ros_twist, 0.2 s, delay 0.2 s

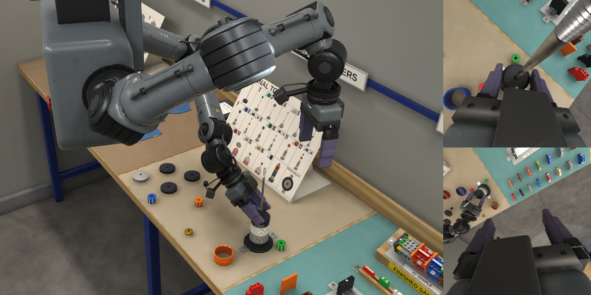R 446 -295 488, 0 0 -100, 0 -100 0, 94. L 432 -61 116, 55 -40 -74, -59 -81 0, 54. Base. Camera -47 -1212 1160, 24 80 -55, 96 -28 3

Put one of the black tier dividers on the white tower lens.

right_twist: {linear: {x: 0.000, y: 0.000, z: 0.000}, angular: {x: 0.00, y: 0.00, z: 0.00}}
right_gripper: {position: 0.094}
left_twist: {linear: {x: 0.002, y: 0.001, z: -0.014}, angular: {x: 0.00, y: 0.00, z: 0.00}}
left_gripper: {position: 0.068}
cmd_vel: {linear: {x: 0.000, y: 0.000}, angular: {z: 0.00}}
